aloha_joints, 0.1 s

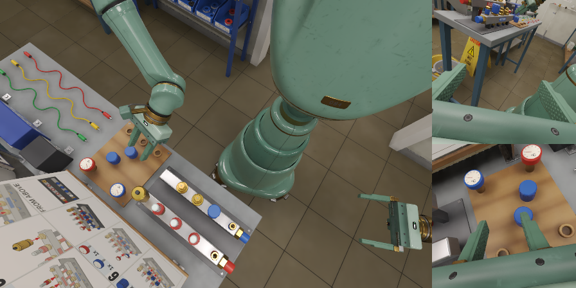R joints 26 74 -86 111 7 -69 -37, 316 -455 69, 58 -35 -74, -53 -85 -1, 49. L joints 7 30 -19 57 147 -99 92, 326 215 54, 7 -97 -21, -99 -8 6, 110. Torso joints 489. Base. Camera 485 -210 673, -38 -5 -92, -26 96 6
[0.118, 0.530, -0.336, 1.002, 2.568, -1.720, 1.610, 1.00, 0.450, 1.292, -1.505, 1.946, 0.119, -1.202, -0.643, 0.44, 0.489, 0.000, 0.000, 0.000]

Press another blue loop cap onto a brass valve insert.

[0.120, 0.529, -0.337, 0.997, 2.568, -1.722, 1.609, 1.00, 0.484, 1.304, -1.548, 1.886, 0.125, -1.160, -0.609, 0.44, 0.489, 0.000, 0.000, 0.000]
